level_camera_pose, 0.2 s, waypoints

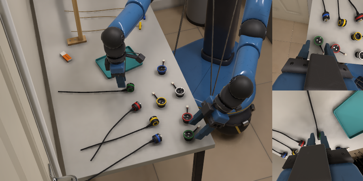R -107 1254 1150, 7 100 0, 2 0 100, 22. L 154 1262 927, -60 79 -13, -24 -2 97, 52. Camera 1311, -3 75 66, 100 4 0
R473814538507600500502500600022 L539815482440579487476498597052

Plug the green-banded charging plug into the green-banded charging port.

L537814482451584475451498587052
